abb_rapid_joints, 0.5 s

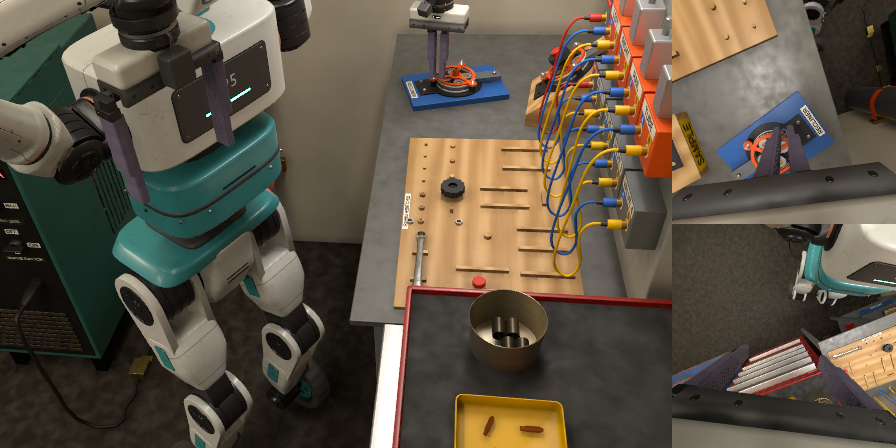R joints 159 42 -116 95 -39 110 -129, 330 -230 450, 0 0 -100, 0 100 0, 128. L joints 98 129 -97 97 86 -89 78, 122 666 79, 0 0 -100, -95 -32 0, 12. Torso joints 395. Base. Camera 944 -629 954, -51 55 -66, 77 63 -7
T_ROB_R: MoveAbsJ [159.2,42.1,-116.2,95.4,-39.2,109.8,-129.5], vmax, fine, tool0;
T_ROB_R: g_MoveTo 128.0;
T_ROB_L: MoveAbsJ [97.5,128.6,-97.3,97.3,85.5,-89.2,77.6], vmax, fine, tool0;
T_ROB_L: g_MoveTo 12.0;
Set_torso [394.8];
Set_base [0.0,0.0,0.0];

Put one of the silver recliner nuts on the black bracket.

T_ROB_R: MoveAbsJ [159.2,42.1,-116.2,95.4,-39.2,109.9,-129.5], vmax, fine, tool0;
T_ROB_L: MoveAbsJ [97.3,129.7,-98.2,92.0,85.4,-87.5,75.6], vmax, fine, tool0;
T_ROB_L: g_MoveTo 0.2;
